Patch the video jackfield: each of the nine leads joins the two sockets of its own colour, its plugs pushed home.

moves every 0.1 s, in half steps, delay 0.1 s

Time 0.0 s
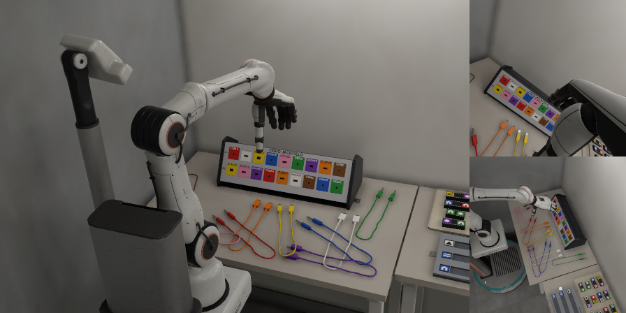C530 R510713657500600500537500593136t521485675i530648677m506649678r482650673l460647646e446643538

hold
Ri499500500m500497500
Ri497500500m500473498r500485502l500497502
Ri494500500m501438479r501441491l502469509
Ri493500499m502425446r502417458l509424494
Rm503447440r503432425l510415454
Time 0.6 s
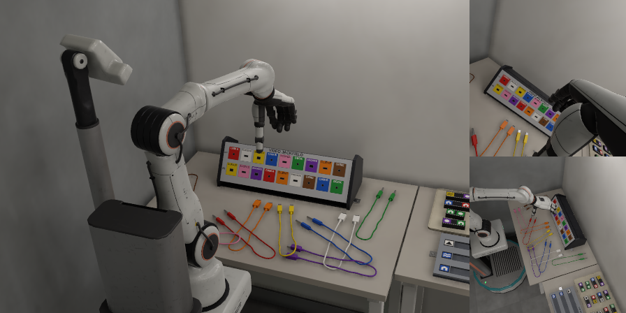C530 R510713657500600500537500593126t521485675i526648677m506614673r482624674l461637651e446643538

Rm502479459r502471436l506448436
Rr501495468l501487452
R500500500m500499491l500502483
Rr501500497l501500495
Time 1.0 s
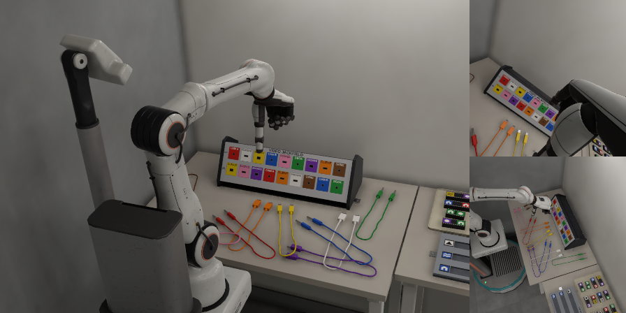C530 R510713657500600500537500593097t521484675i522643678m509562612r485557597l469553593e446643538

Rl501500497 B495501500
R501498498l501500497 B482502500
Rm500500499 B469503500
Rl500501498 B462504500
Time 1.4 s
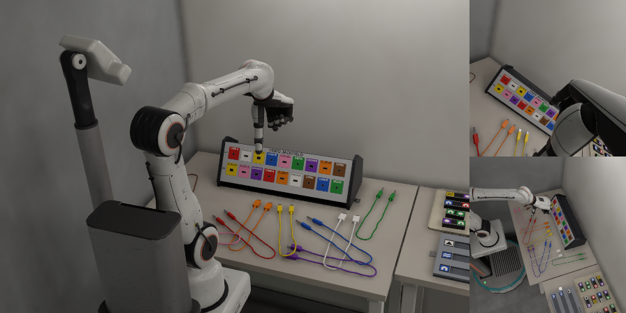C530 R508713653500600500537500593097t521484675i522643678m509562606r486557594l470554586e443643532

B467504499
B482502499
hold
hold
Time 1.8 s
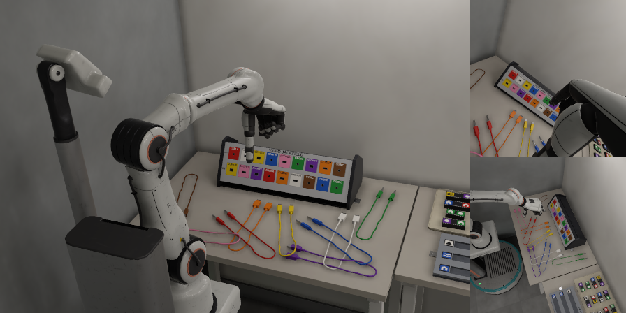C530 R502712641500600501538499593097t521484675i522643678m509562605r486557594l469555585e438643523

hold
hold
hold
hold
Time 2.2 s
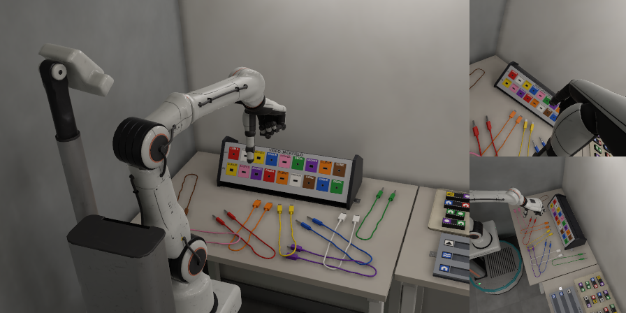C530 R503713643500600500538500593097t521484675i522643678m509562605r486557594l469555585e439643524

hold
R492506499502498501500t500504501i500498500
R478514501503496503500t500509501i500492500
R460526501504492508500t500514501i500492499
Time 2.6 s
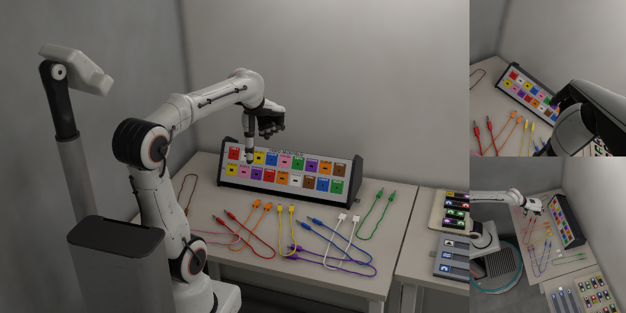C530 R501714643499600501536499593089t521489676i522638679m509562605r486557594l469555585e438644523

R444540502505488510500t500513500i500493498
R429554503505486510500t500512500i500492499
R420562504506486513500t500512500i500488500
R416568502505486517500t500513500i500486500
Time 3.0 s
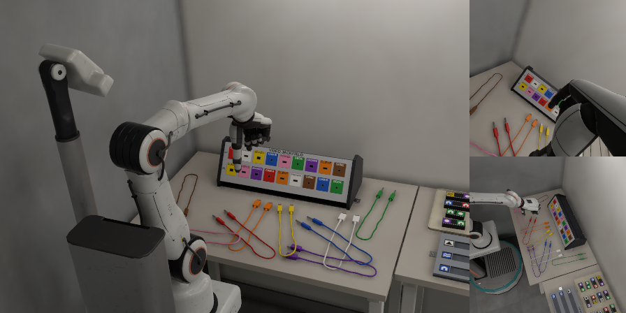C530 R485725644491600504527498596066t522506677i522625678m509562605r486557594l469555585e437644519

R416574502502488518500t500512500i500486498
R418576505500490517500t500510499i499487490
R418580505500492517500t500509494i501487482
R420580506500494519500t500510487i502489482
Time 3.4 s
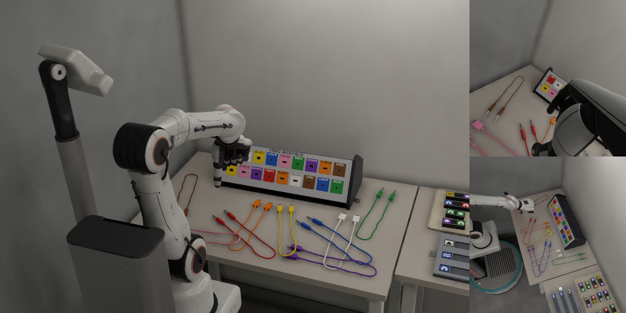C530 R467742645479598503519501598041t522521675i522605667m509562605r486557594l470555585e440644521

R420582504497498520500t500508486i502490490
R424584505495502520500t500503492i501492497
R424584505493504519500t501506490i500496499
R424586505492506516500t502510493i500497500
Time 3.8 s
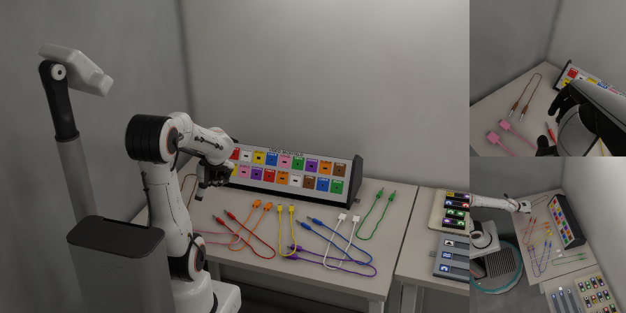C530 R451758646468595499518507598028t522529662i524595657m509562605r486557594l470555585e444643527

R426586506491510514500t500501500i500498499
R431582503490512509500t500501502i501495498m500500497r499501497l501501497
R442570503492512504500t500500498i500499500m500501500r499500500l501500500
R460548501496508499500t501502496m500500501r500500501
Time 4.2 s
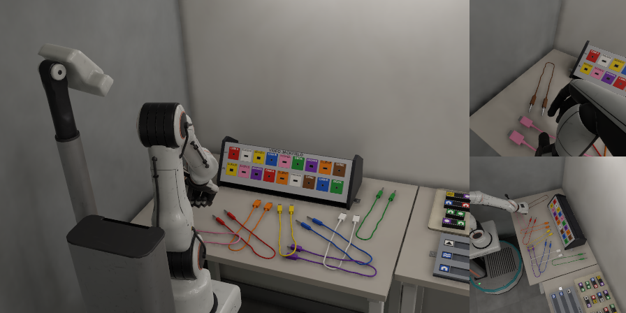C530 R433778647460591494524517596021t523534657i525592655m509562603r486557592l470556583e448642545

R475530500499506497500t501501497
R487512500t501505499m500500501
Rt501505499i501496499m500500499r500500499l500500499
R500498500t500503500i500501500m500500501r499500500l500501500
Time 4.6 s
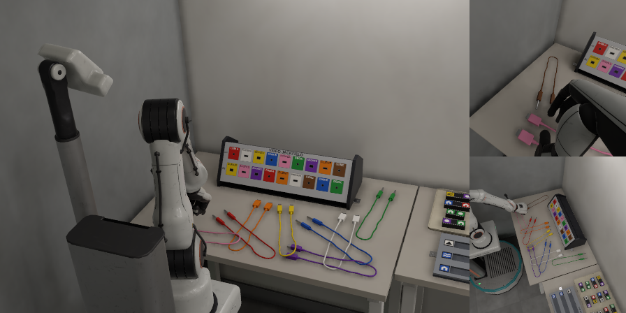C530 R430783647461592494527517595017t524539654i524592656m509561605r486557594l470555585e448643549

Ri500501500
Rr500500501
hold
Rl500499500
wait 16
R501498498
hold
hold
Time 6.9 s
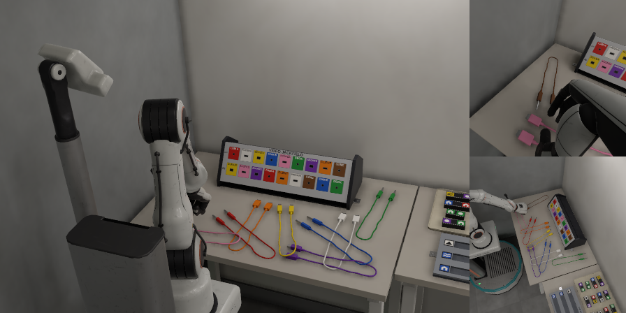C530 R430783647461592494527517595017t524539655i525593656m509561606r486557594l469555585e448643549

R503498499
hold
R500500500
R493504502500502500500
R485508507500506500500
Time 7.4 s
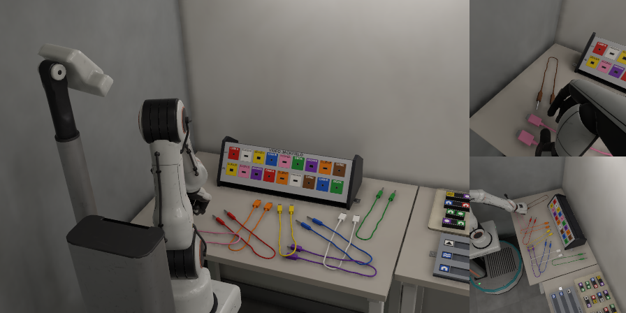C530 R429783647461592494527517595017t524539655i525593656m509561606r486557594l469555585e448643549

R476514513500508500500
R473520516500510500500
R482522509
R495520502
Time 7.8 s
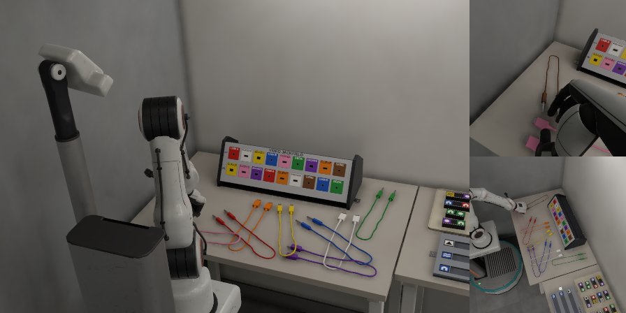C530 R424787650461592496533518593017t524539655i525593656m509561606r486557594l469555585e446644554

R500518500
R500518500
R501518498502502501500
R503518499
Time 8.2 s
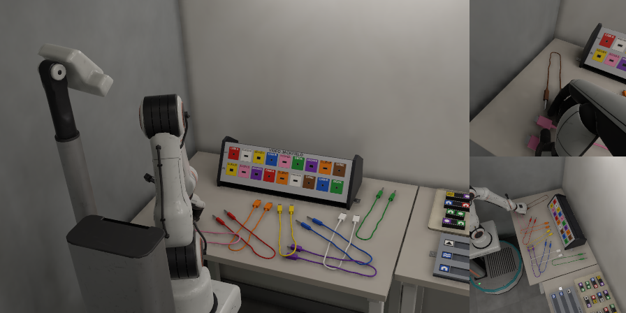C530 R424792650461592496533518593017t524539655i525593656m509561606r486557594l469555585e446645559

R503512499
Ri499502502
Rt500500501
Ri498504503
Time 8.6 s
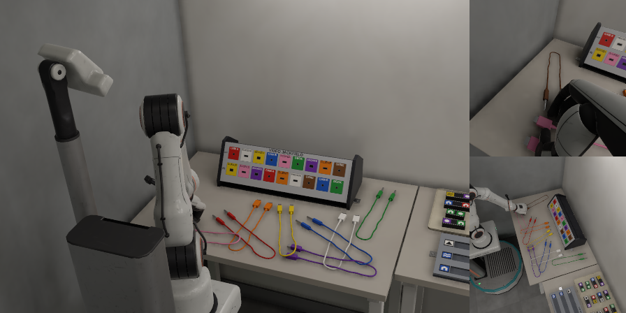C530 R424793651461592497534517593015t524540654i525591654m509561606r486557594l469555585e446645561

hold
Ri498505504
hold
Ri498506504
R502508494i498507504
R502506494i498507504
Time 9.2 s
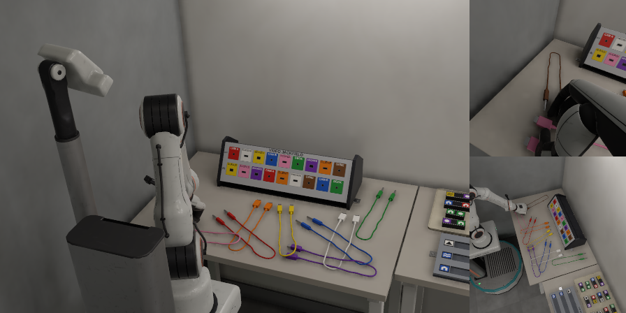C530 R424792651461592498533517593014t524540655i525591655m509561606r486557594l469555585e446645561

R502504494i498507504
R501504496i498507504
hold
Ri498507503
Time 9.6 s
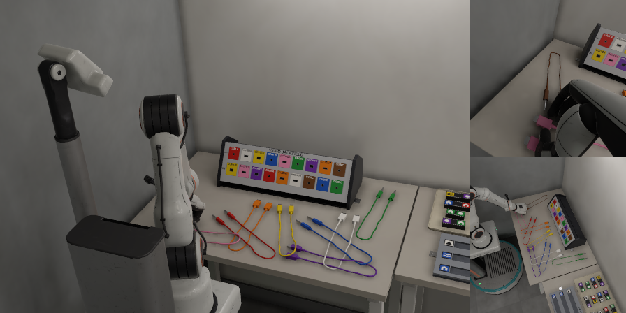C530 R424792650461592498533517593016t524540655i524593657m509561606r486557594l469555585e446645560

hold
Rt500501499i499504502
Rt500506499i500496500
Rt500505500i501495500
R501506498500500500500i501494499
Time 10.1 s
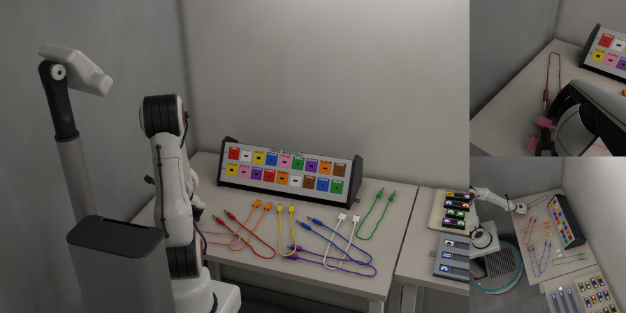C530 R424792651461592497534517593010t524544654i525590657m509561606r486557594l469555585e446645560

R501506498502500501500t500502500i501495500
R500504500504500499500i500495500
R501502503505500498500t500497500i500496501
R502504505507500498500i500496500
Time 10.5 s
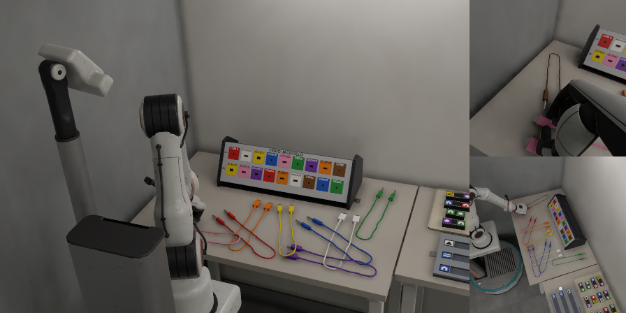C530 R424793651462592500534514593006t525545654i525584656m509561606r486557594l469555585e446645560

R505504510510500497500i501495500
R508504513511500498500i501496500
R508504513513500498500i500499500
R509504512511500500500t500508499i500498499m500501498r500500498l501501499
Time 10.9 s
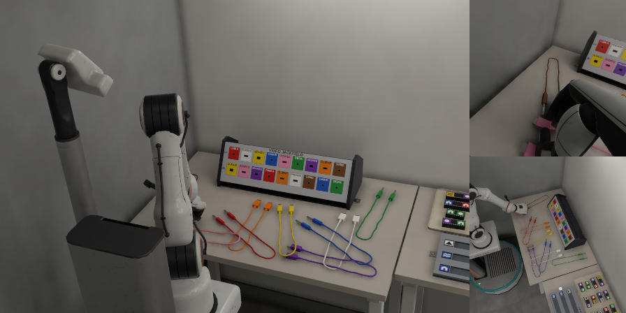C530 R425793654463593506534507594008t525541654i526580657m509561606r486557594l469555585e446646562

R508504507509500499500t500512497i501494497m500500495r500500496l501501496
R505504504t500514496i502491495r500500496
Rm500500495r500500496l501501496
Rt499512496i501489494m500500495r500500496l501501496
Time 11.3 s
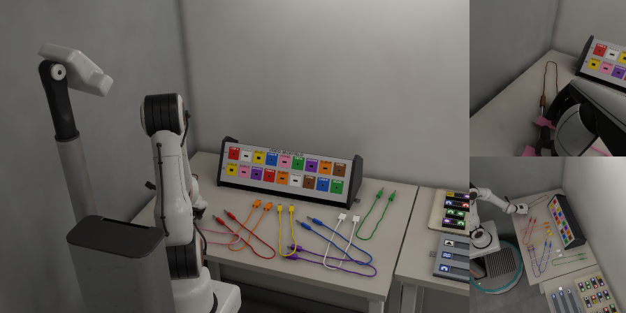C530 R426793656464593510534503594005t526544654i527581657m509561601r486557590l470556581e446646563

R499506497r500500496
Rm500500496r500501496l500501497
Rm500500496r500501496l500501497
hold
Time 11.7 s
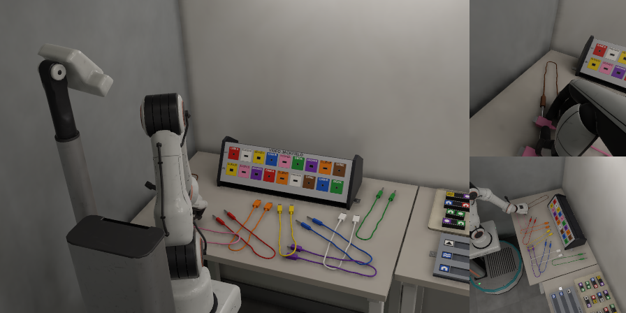C530 R426793656464593510534503594006t526544655i526581657m509562594r486558584l470558576e446646564

R501502496t500517494i503485492m500501496r499501497l500501497
R501498496t500518493i503484491r499501497l500501497
R503484499m500501497r500502498
R506466502504498501500i503483490m500501498r500502498
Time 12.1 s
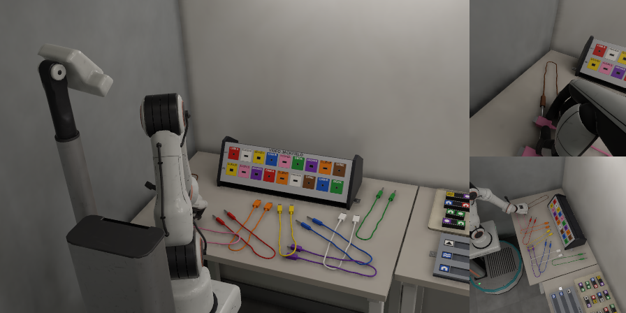C530 R426792656464593510534503594006t525545655i526581657m509563590r486559581l469559573e446646562

R514452507507498505500t500516494i503484491
R526448511508500507500t500511496i502488494m500501499r499502498l500501499
R535450516510498508500t500508497i502491495m500501499
R540456520509496510500
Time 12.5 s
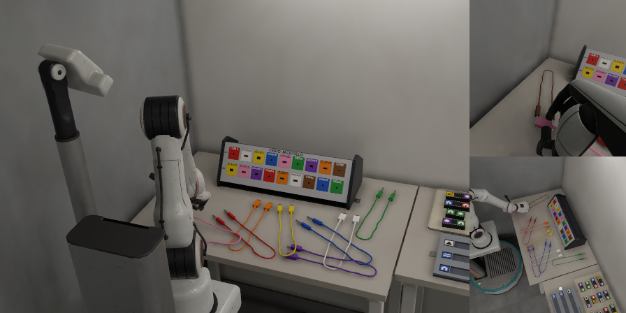C530 R430782658461591515533499594006t524545655i525581658m509564589r486561579l469560572e447644555

R541464521507496509500t501510497i502489494r500501500
R540470520504492508500t501512496i502488493m500500501
R538470520501490504500t501514495i503486492l501499501
R538472520497488501500t501515494i503484491
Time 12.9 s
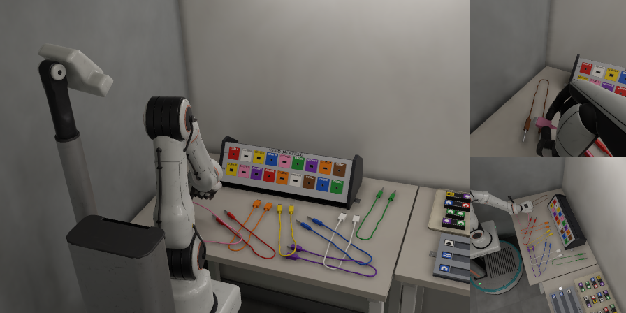C530 R438774663454587517528497596006t524545655i525581658m509564589r486561579l469560572e450644554

R536474519494484498500t502517492i504482489
R533476520491484497500t501513495i503486492m500500499
R533476520489484494500t500508497i501490494l500500499
R533480520486486493500t501508497
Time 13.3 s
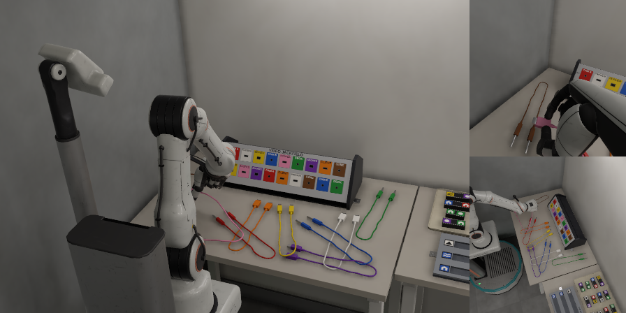C530 R446768668455589505516502599006t524545655i526581658m509564588r486561579l469559572e453645557

R534478523484488492500
R533480522480490491500t501511496i502488493l501500500
R535480521476494489500t501509497i502490494
R537482521470502488500t501510497i502489494
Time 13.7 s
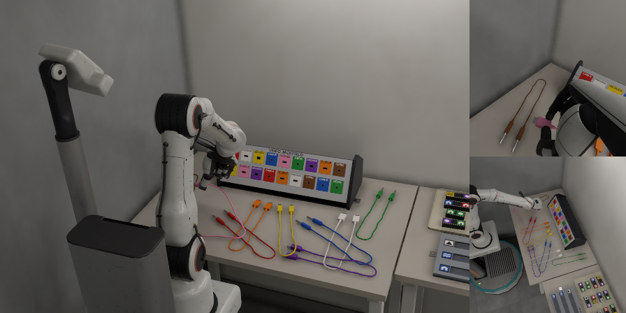C530 R454764672460591489510517598007t524545655i526581657m509564588r486562579l469559571e455647563

R536482523467512486500t501512496i502488493m500500501
R536482525465520484500t501514495i503486492
R538482524462530480500t501515494i503484491
R540484525462542476500t502517493i504483489
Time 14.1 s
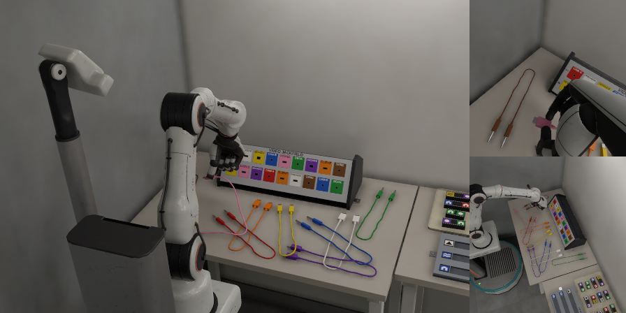C530 R462761677466590472524537590006t524545655i526581657m509564589r486562579l469559571e456649570

R538486524465550473500
R535486521470556470500
R533488516475562468500i500482489
R528490512480564467500
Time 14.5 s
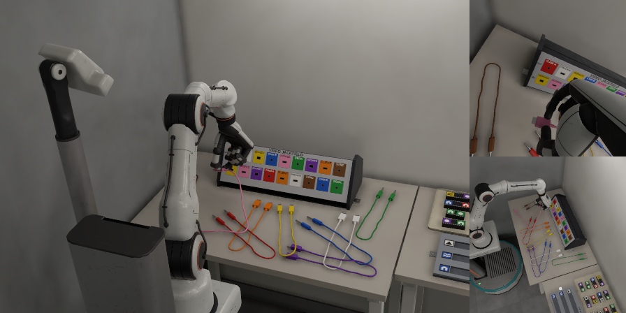C530 R470758681469588463564548560006t525546655i530581657m509564589r486562579l469559571e456655582

R524492511486564468500
R522492510489566466500
R518494509494566464500
R517498506498564463500
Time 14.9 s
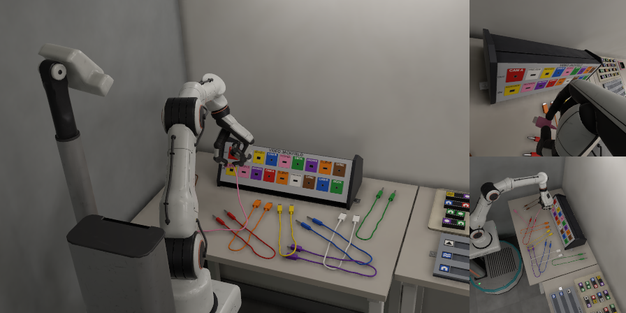C530 R477756685474592471594532514006t525545655i526581657m509564589r486562579l469559571e453662592

R513500505500560464500
R509506505503554467500
R504520508503544473500
R501532509502532482500
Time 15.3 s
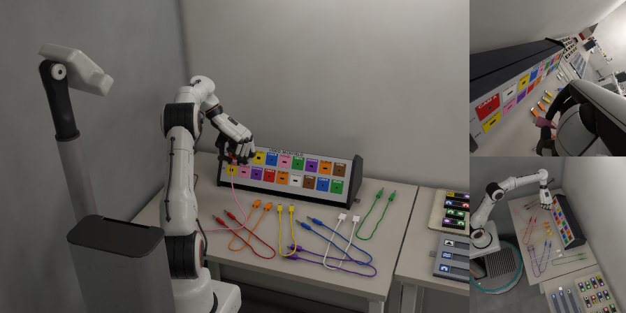C530 R481758688489598484595505468006t525545655i526581657m509564589r486562579l469559571e450672603

R497542509500518489500
R495542509499506496500
R498532506
R499518502
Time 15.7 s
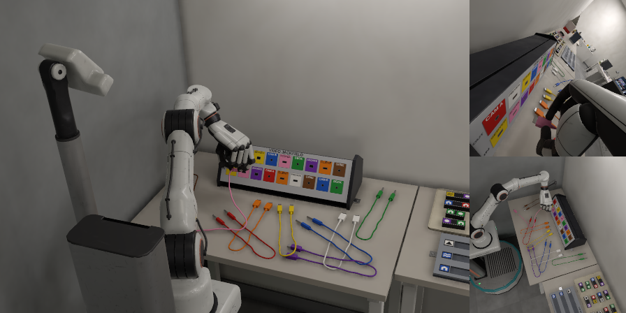C530 R480766690493599485592500460006t525545655i526581657m509564589r486562579l469559571e449677608

R500506500i504483490
R499502497500500500500t501512496i502487493m500500499
Rt501507498i500490494r500500499
hold
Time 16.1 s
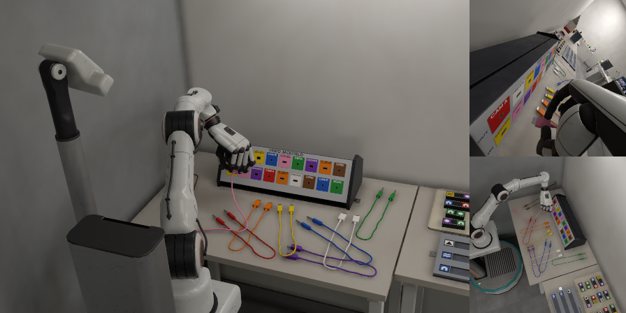C530 R480768691493599484592500460006t524545655i527581658m509564589r486562579l469559571e449679609

hold
hold
R509506510500504500500
R515512522499508497500
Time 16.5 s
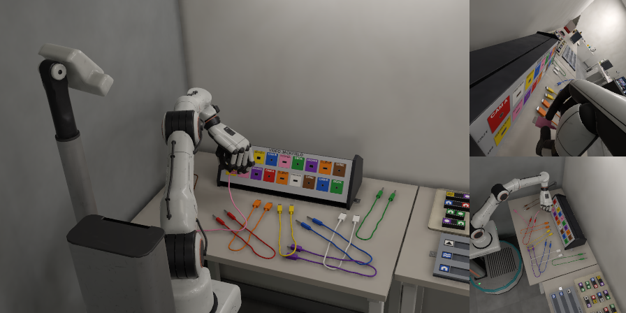C530 R480768691493599485592500460007t525545655i526581657m509564588r486561579l469559571e449679609

R518518527499508497500t501509497m500500501r499500500
R514516526499508497500t501511496i502488493
R510508514t501513495i502487492
R503502503t501514494i503485491
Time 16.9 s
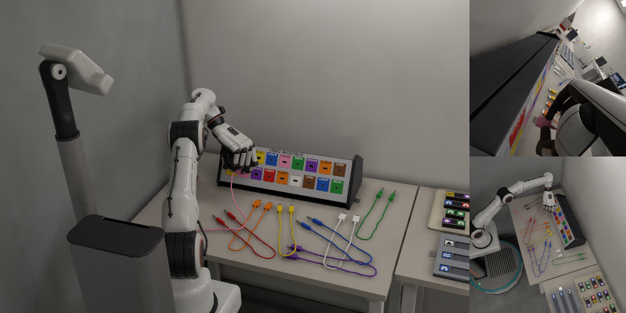C530 R483771697494598483589497454007t525545655i526581657m509564589r485561579l469559571e451690616

Rt501513495i503486492
Rt501508497i502490494m500500499
Ri502491494
R503500503504498499500
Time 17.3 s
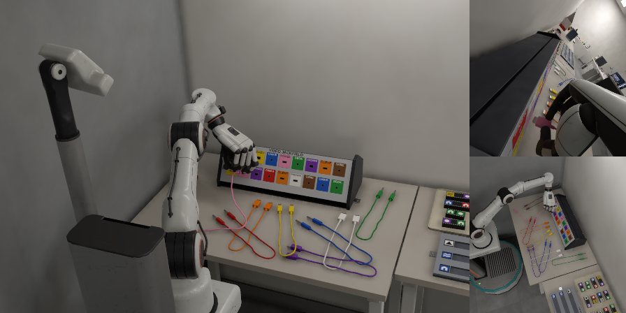C530 R484772697494598484589498454007t525545655i526581657m509564588r485561579l469559571e451691616

R506504506506496500500i502491495
R506506508504496501500t500509497i502490495m500500501
R506506506502498501500t500508497i502491495
R503502503502498501500
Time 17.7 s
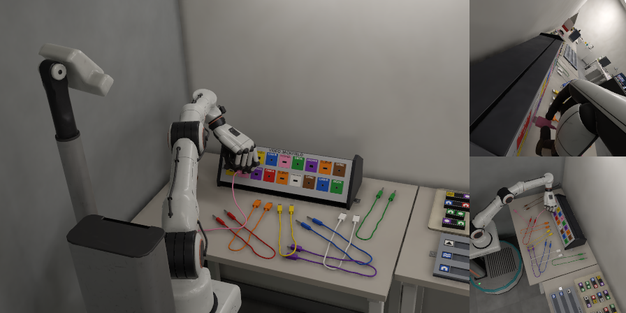C530 R484773699494599486590499456007t525545655i526581657m509564589r485561579l469559571e451691616

Rt501509497i502490494
Rt501511496i502488493
Rt501512496i502487493
Rt502514495i503485492
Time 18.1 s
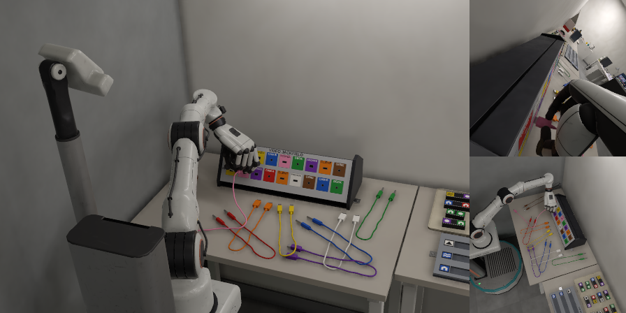C530 R485773700494599487590499457007t525545655i526581657m509564589r485561579l469559571e451691616

Rt502516494i503484491
Rt502517493i503482489
hold
hold
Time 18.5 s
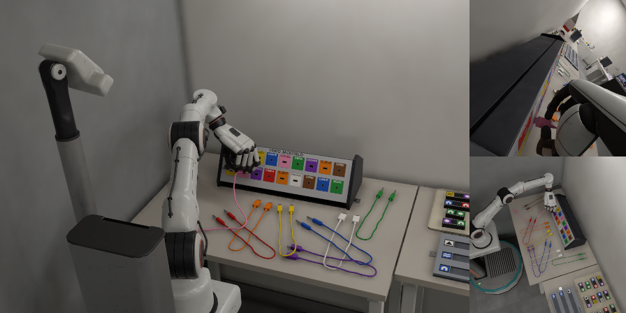C530 R485773699494599487590499457005t525546655i530581657m509564589r485561579l469559571e451691616

hold
hold
hold
Rt505515493
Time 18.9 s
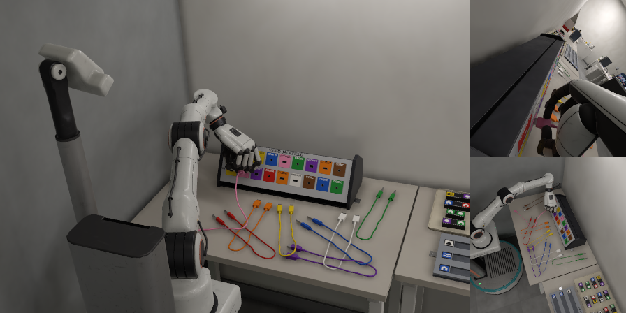C530 R485773699494599487590499457005t523547655i532581657m509564589r485561579l469559571e451691616

Rt505518492i497480487l501500501
Rt507527486i500472480r500500501
R498500499t507528485i500471479
R500502500t507530484i503470479
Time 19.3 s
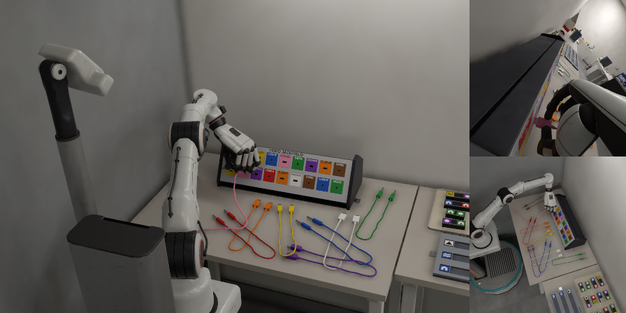C530 R484773700494599487590499457006t526545656i527580656m509564589r485561580l469559572e451691616

R502502501t505532482i505472481r500500499
R503502503
R505504504
hold
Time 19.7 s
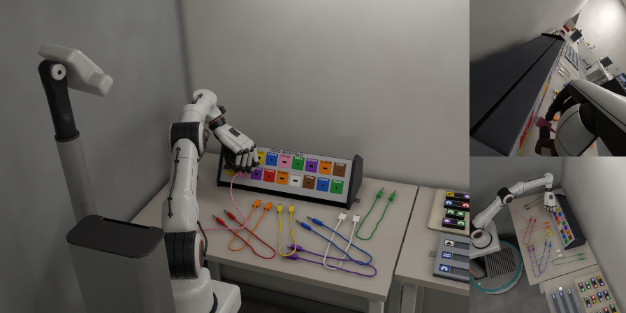C530 R484773700494599487590500457006t527545657i526580656m509564589r485561580l469559572e451692616

hold
hold
hold
hold
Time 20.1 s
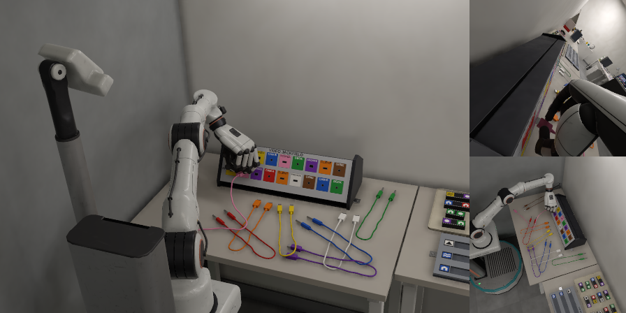C530 R485774700494599487590500457006t527545657i526579656m509564589r485561580l469559572e451692617

Rt504533480i506473482
hold
hold
hold
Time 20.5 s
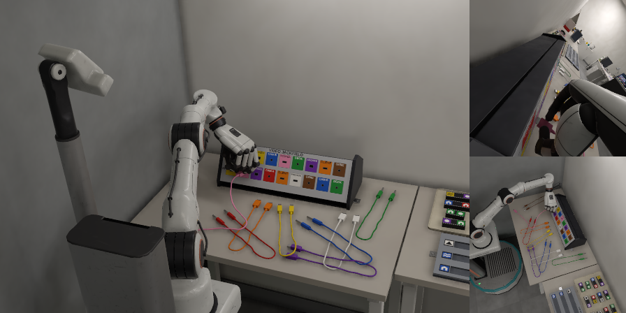C530 R485774700494599487590500457006t527544657i526579656m509564589r485561580l469559572e451692617

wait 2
R504498501499496496500t503534479i506474483
R504498501498494493500
R504498501501500503500
R506498500506506513500
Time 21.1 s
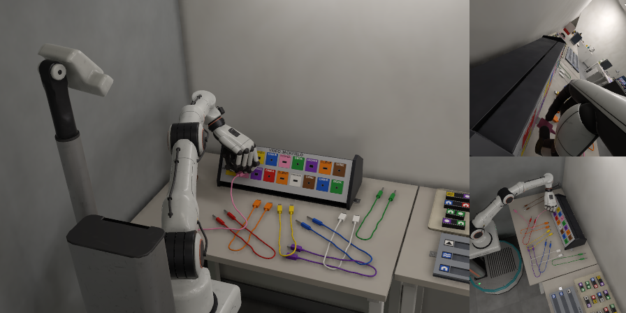C530 R485774700497599486591497459006t527545657i526579656m509564589r485561580l469559572e450692617

R506498502503500503500
R503498503497494490500
R502500501499498497500
R504500501503506510500
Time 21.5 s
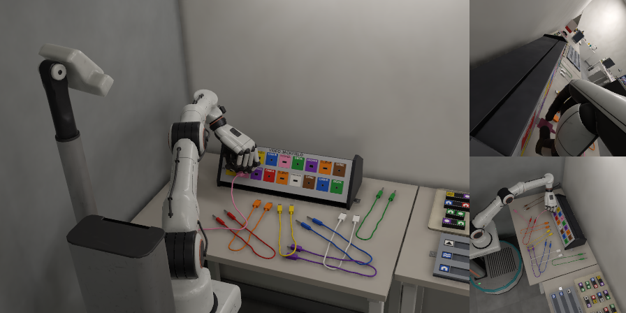C530 R485774701496599486591499460006t526545657i526580657m509564589r485561580l469559572e451692616

R504500501501502503500
R503500503497494490500
R501500503499498497500
R504500501505506510500
